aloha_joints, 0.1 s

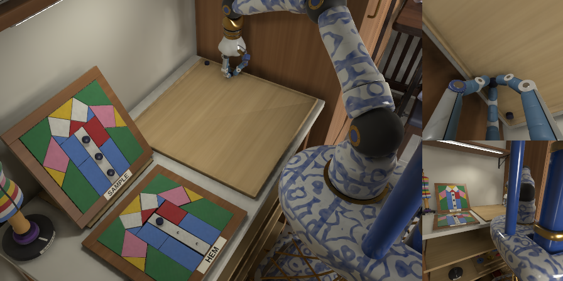R joints 37 59 36 67 -34 64 -40, 621 -186 20, 0 0 -100, 77 64 0, 15, tips 0 -15 146, 14 8 146, -14 8 146. Torso joints 526. Base. Camera -59 680 845, 46 -51 -73, -75 -66 -1
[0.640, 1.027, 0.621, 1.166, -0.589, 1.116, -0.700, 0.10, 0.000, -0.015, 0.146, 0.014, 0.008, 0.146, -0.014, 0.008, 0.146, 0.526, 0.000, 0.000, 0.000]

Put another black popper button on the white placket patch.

[0.641, 1.020, 0.623, 1.168, -0.586, 1.121, -0.700, 0.00, 0.000, -0.011, 0.145, 0.010, 0.005, 0.144, -0.008, 0.005, 0.143, 0.526, 0.000, 0.000, 0.000]
